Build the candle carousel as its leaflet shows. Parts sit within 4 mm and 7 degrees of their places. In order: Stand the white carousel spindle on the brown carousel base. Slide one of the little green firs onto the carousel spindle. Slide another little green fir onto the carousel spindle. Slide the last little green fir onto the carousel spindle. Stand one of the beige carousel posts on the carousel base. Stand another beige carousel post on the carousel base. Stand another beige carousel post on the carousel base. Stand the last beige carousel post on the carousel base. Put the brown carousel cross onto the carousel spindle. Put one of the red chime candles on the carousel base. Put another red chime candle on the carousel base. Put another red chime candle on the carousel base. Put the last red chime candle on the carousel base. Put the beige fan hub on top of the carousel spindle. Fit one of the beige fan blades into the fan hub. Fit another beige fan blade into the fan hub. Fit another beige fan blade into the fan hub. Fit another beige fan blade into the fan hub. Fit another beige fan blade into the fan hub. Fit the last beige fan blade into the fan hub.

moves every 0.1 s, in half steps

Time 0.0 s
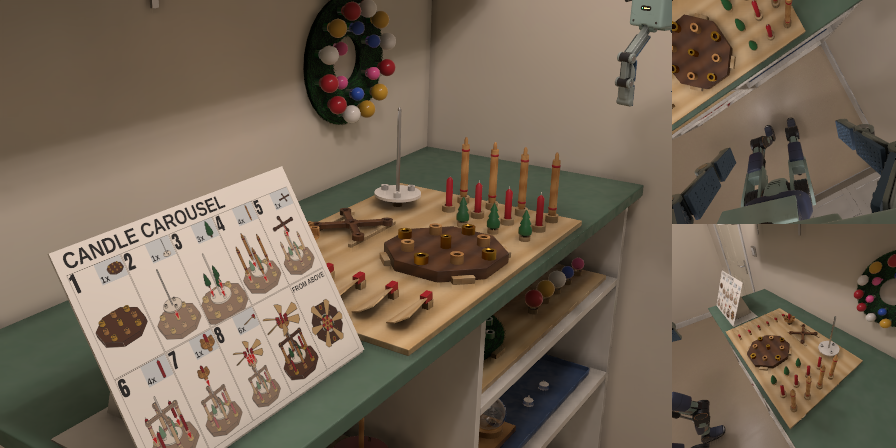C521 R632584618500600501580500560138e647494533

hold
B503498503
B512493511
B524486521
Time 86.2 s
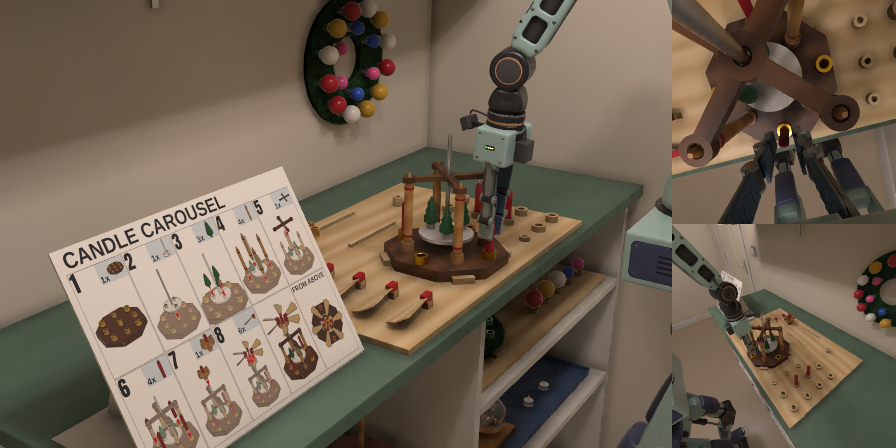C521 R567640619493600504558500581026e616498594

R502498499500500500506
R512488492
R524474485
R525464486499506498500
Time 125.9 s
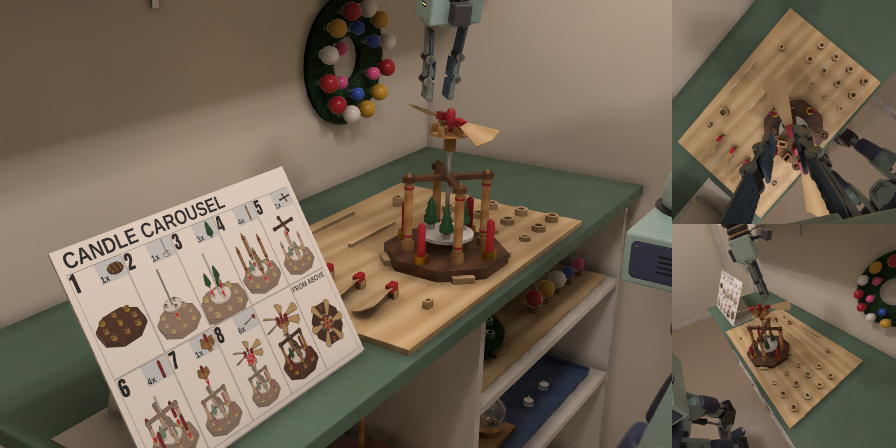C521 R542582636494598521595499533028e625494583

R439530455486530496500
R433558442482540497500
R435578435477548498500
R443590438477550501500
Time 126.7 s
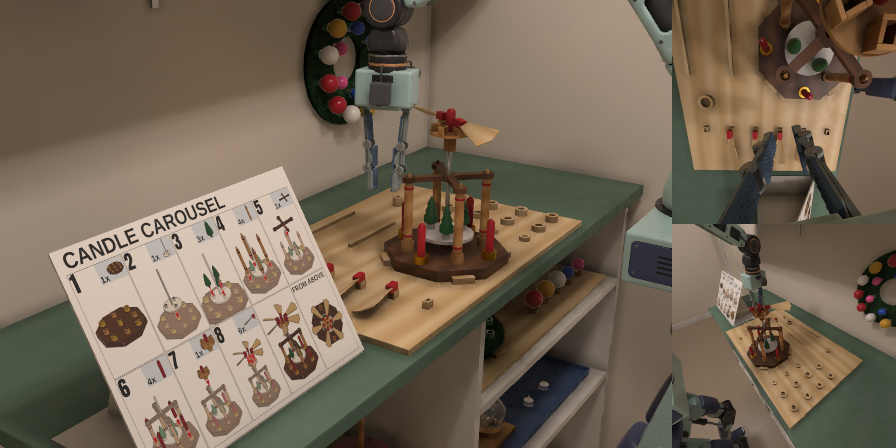C521 R518619610497599490594500465028e594507589

R458598446482540510500
R461594449487534509500
R462588454489528509500
R473564466494518508500
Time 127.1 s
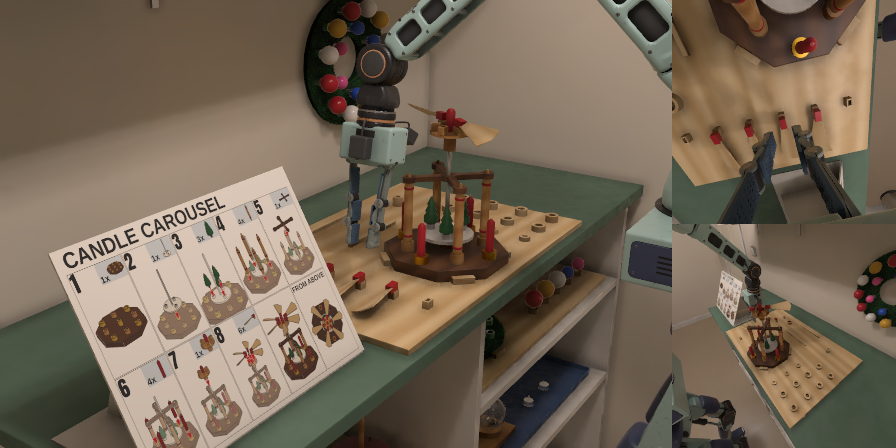C521 R509639599488598483583500444028e584515590

R486536481497510505500
R495514491
hold
hold
hold
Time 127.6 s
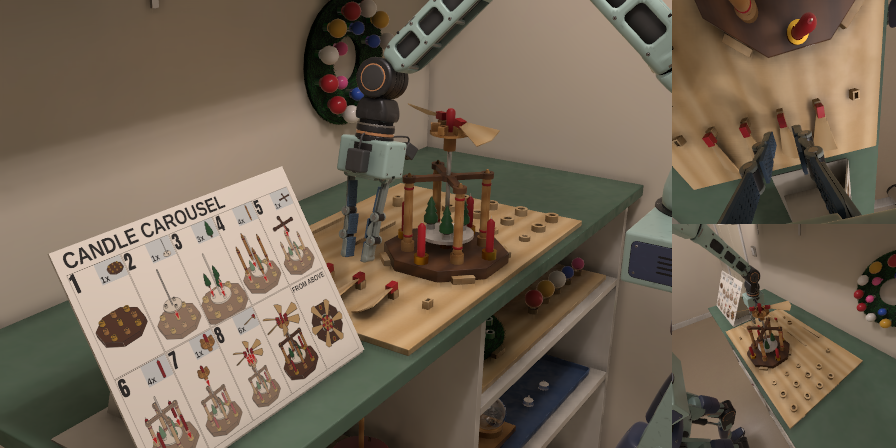C521 R508642597486597482581501442028e582517590

R500520503
R500540503
R500544503
R500534500500500500472
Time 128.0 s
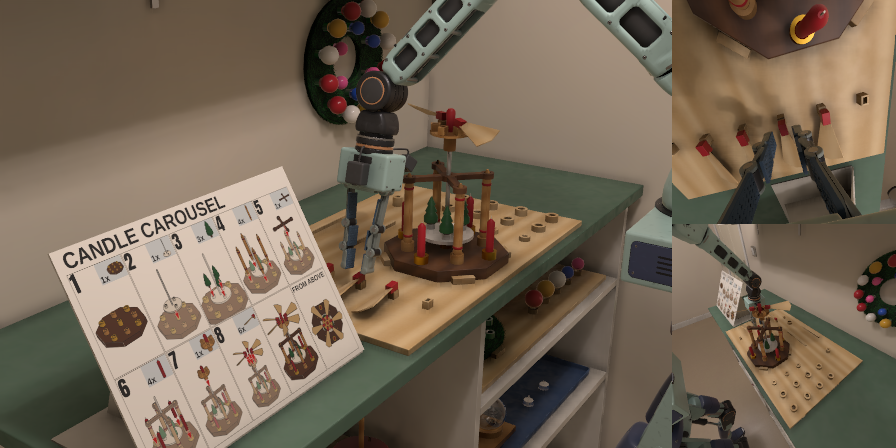C521 R508649598486597482581501442028e579520591

R500520500
R500506500
hold
hold
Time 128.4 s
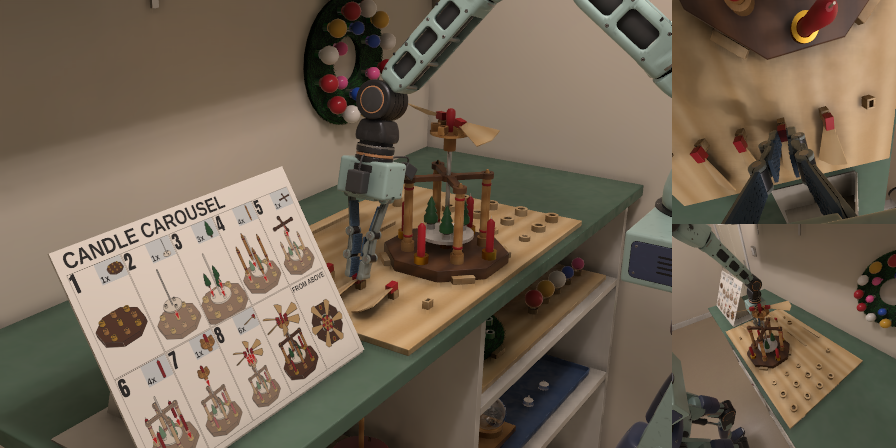C521 R508651598486597482581501442011e578522592

hold
R500496500
R500478500
R500458500
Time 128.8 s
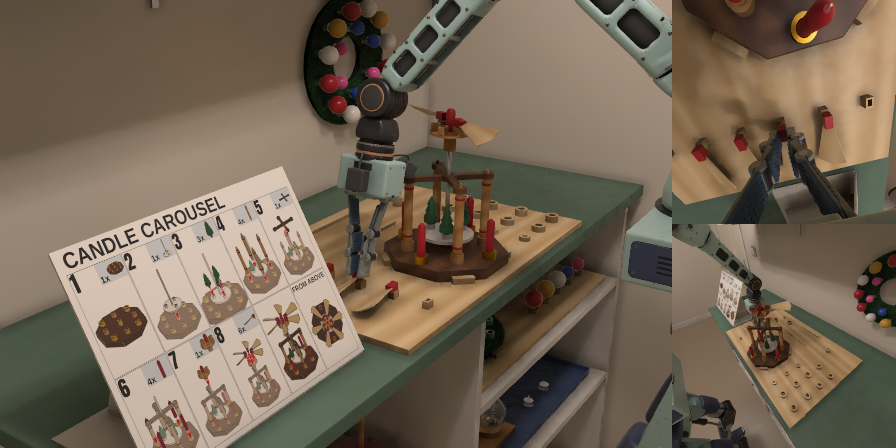C521 R508649598486597482581501442011e579521591

R506436500500490500500
R514422504500476500500
R533410516500458500500
R552402529497442500500
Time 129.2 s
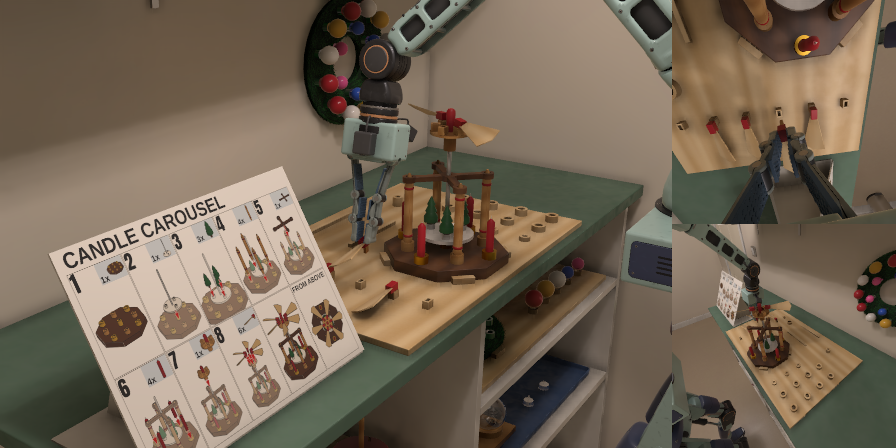C521 R511632599488597481590502457011e587513591

R563400535496432498500
R564400537496424498500
R567402537499418498500
R568402539499414498500
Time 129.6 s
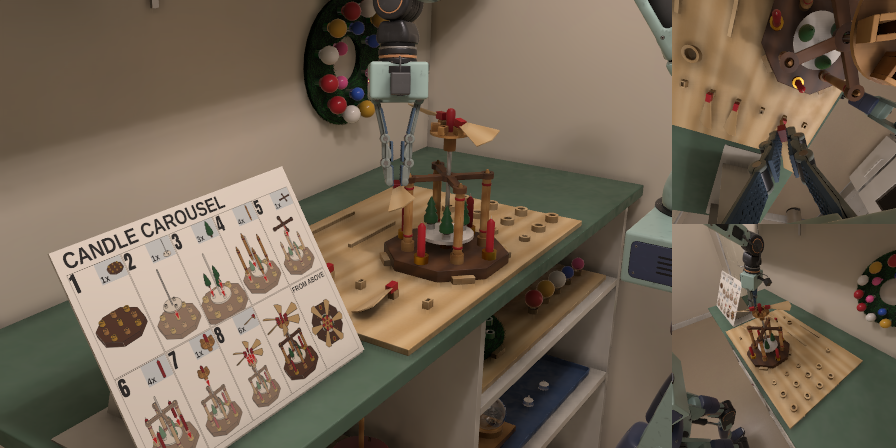C521 R526610607501597477599502512011e599505594

R568404539497412497500
R571404542496410495500
R576408545498410494500
R578418543499414496500
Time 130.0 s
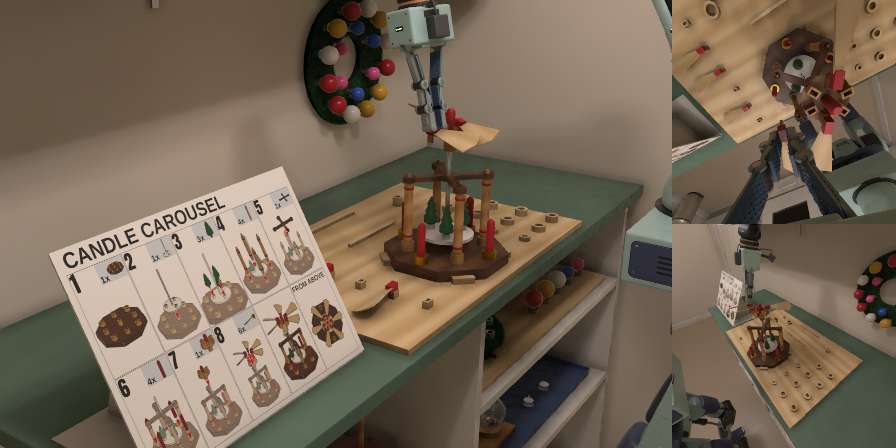C521 R542589616517597482571501571011e608501595

R573436547499420496500
R565458553499430496500
R543488552499442496500
R525514547500454497500
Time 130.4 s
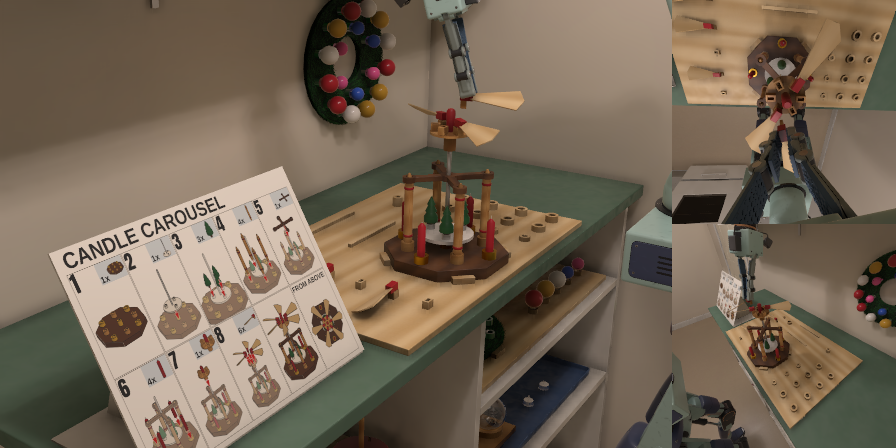C521 R555580627526596493526501597011e615499594

R509530529500470497500
R502534511502484499500
R500522503
R500506500
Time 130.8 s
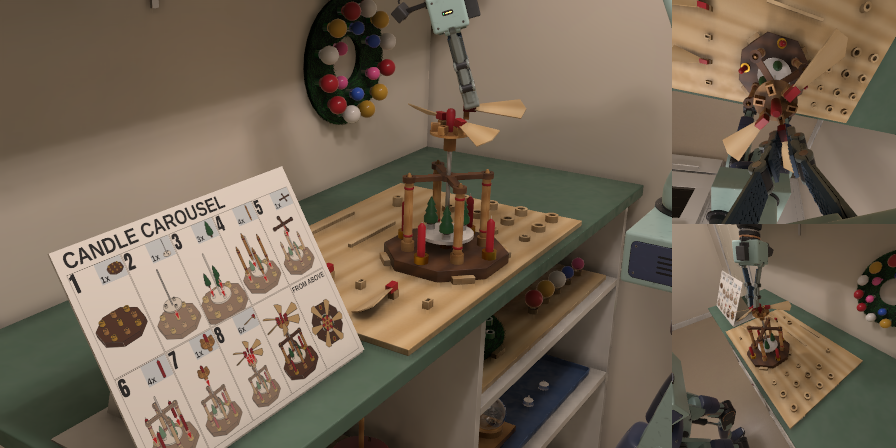C521 R556586631528596497511500599011e614499595

R500500500500500500500
hold
hold
R502504499
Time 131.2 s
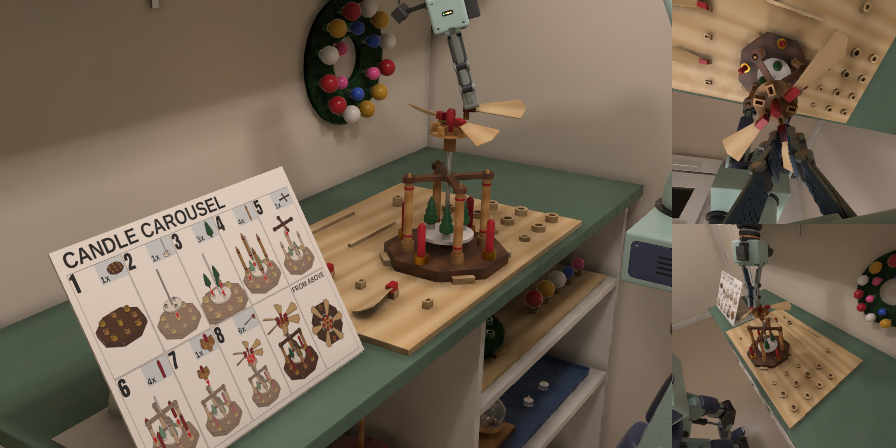C521 R556586631528596497511500599011e614499595

R500510497499500498500
R499514498
R500516500
R500518500
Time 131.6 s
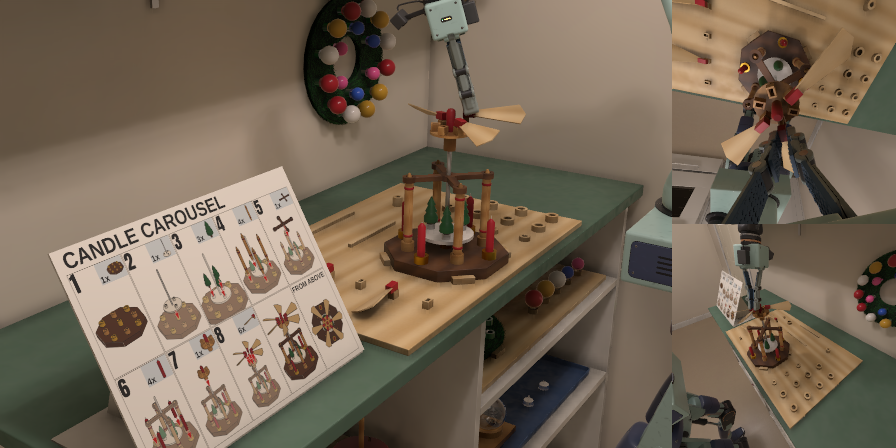C521 R556588631529596497511500599011e613500595

R500518500
R503512500501500507500
R507506499501500513500
R510500499503500516500
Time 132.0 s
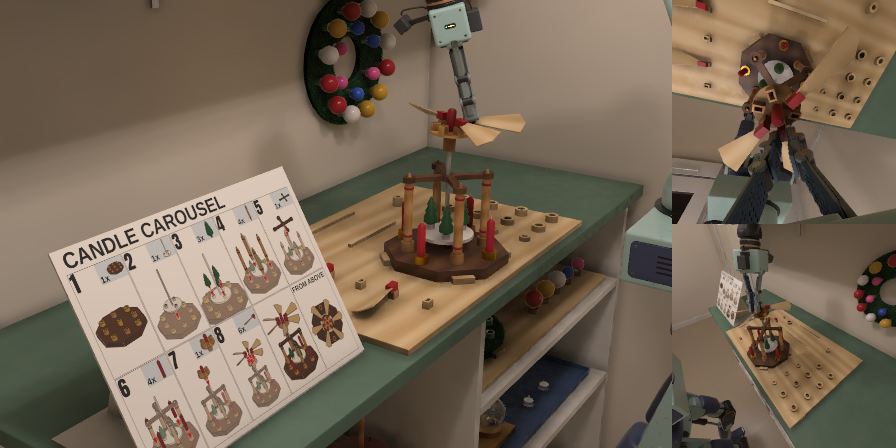C521 R557591631524597497511500599011e615499594

R508502501502500514500
R504502499499500508500
hold
hold
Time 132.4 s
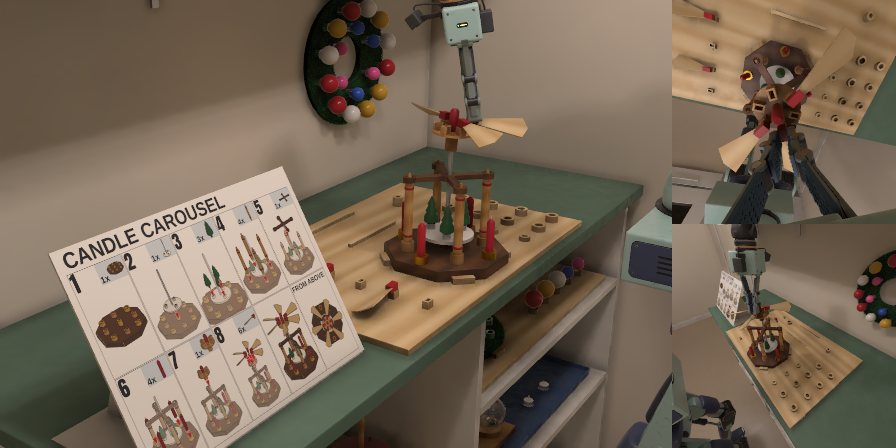C521 R558591631517598498511500599011e620497592

hold
hold
hold
R500500500500500500510
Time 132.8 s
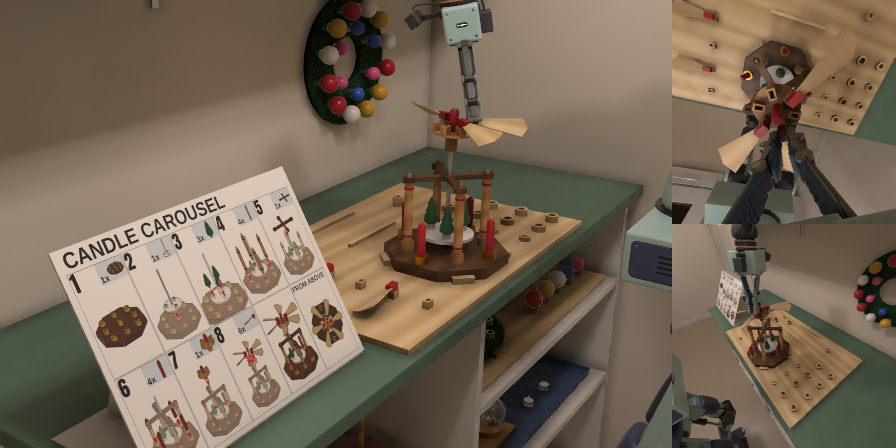C521 R558591631517598498511500599011e620497592

R500500500500500500503
R500492500500500500515
R500474500
R494458500501498502500
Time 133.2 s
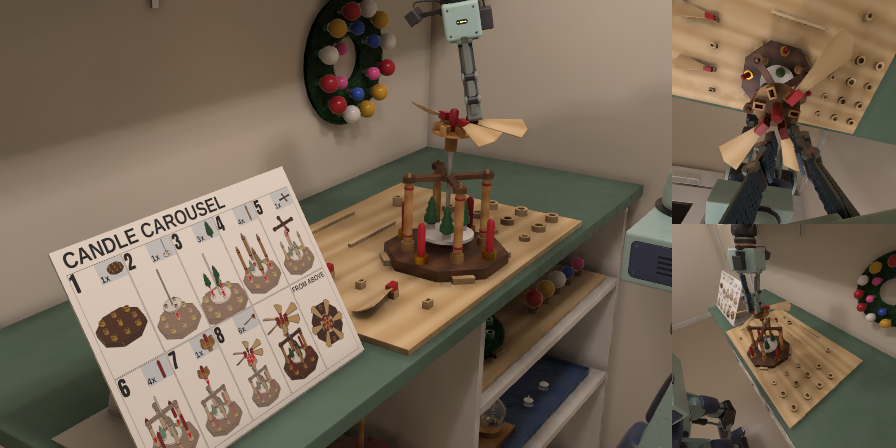C521 R558590631518598498511500599023e620497591

R483458502501492504500
R466472501500486506500
R438496499500480506500
R417522493501472510500
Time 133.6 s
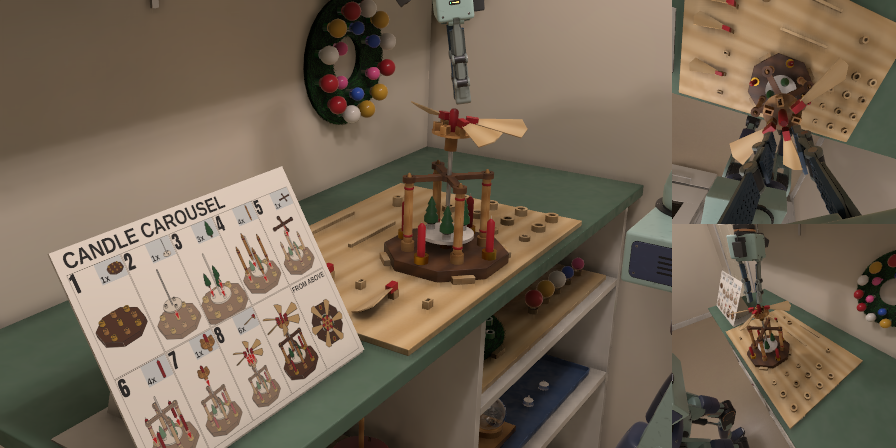C521 R551583631514599500501500600028e618497592

R406548484499464514500
R407566475497458518500
R416578470497456518500
R422588465496456520500
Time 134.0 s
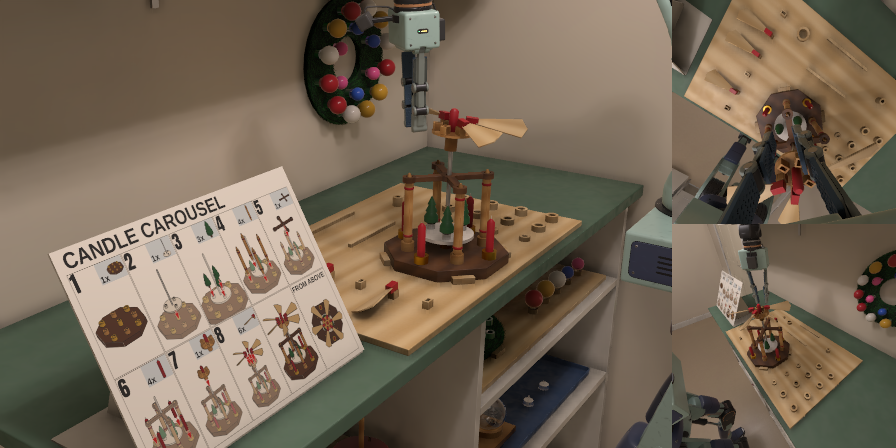C521 R531596626503600501471500596028e608502597

R426590464495456518500
R430590463493456517500
R430590463492458518500
R432590464490460516500
